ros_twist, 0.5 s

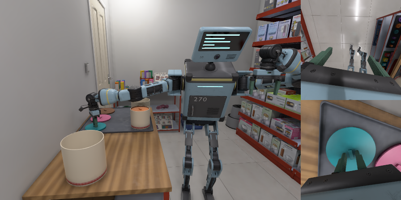R 285 -819 29, -1 -1 -100, -75 -66 1, 27. L 415 219 323, 0 0 -100, 0 -100 0, 110. Base. Camera 1338 -254 516, -96 -14 -26, -14 99 -1

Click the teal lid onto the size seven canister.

right_twist: {linear: {x: 0.000, y: 0.000, z: 0.000}, angular: {x: 0.00, y: 0.00, z: 0.00}}
right_gripper: {position: 0.000}
left_twist: {linear: {x: 0.000, y: 0.000, z: 0.000}, angular: {x: 0.00, y: 0.00, z: 0.00}}
left_gripper: {position: 0.110}
cmd_vel: {linear: {x: 0.000, y: 0.000}, angular: {z: 0.000}}
